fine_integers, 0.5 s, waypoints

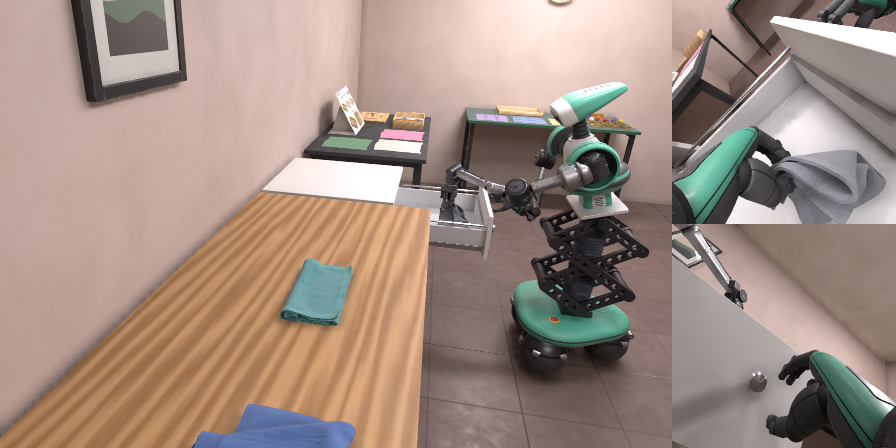R 402 -230 673, 95 1 -32, 32 -2 95, 51, tips 15 14 125, 24 79 125, 6 80 125, -10 40 66, -21 39 59. L 613 -63 692, 7 14 -99, 1 99 15, 8, tips 14 -32 124, 24 -55 125, 6 -55 124, -11 -43 56, -22 -42 51. Base. Camera 713 2281 1540, 18 -90 -39, -98 -21 3
40213,-22951,67329,14606,14426,10504,5069,1497,1371,12463,2361,7923,12533,603,7959,12546,-1031,4013,6573,-2127,3930,5935,61284,-6283,69202,193,30677,2240,798,1448,-3216,12441,2399,-5516,12509,644,-5512,12417,-1053,-4312,5569,-2211,-4180,5053,0,0,0

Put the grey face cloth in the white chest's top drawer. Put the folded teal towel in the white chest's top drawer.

40189,-23008,67373,14623,14449,10487,5091,1505,1383,12465,2353,7941,12529,605,7981,12506,-1035,4010,6577,-2047,3858,5869,61419,-9321,66702,211,30673,2760,0,1727,-5388,11666,2186,-4654,12163,578,-4743,12089,-1075,-4342,5553,-2162,-4156,5080,-24,-1,0
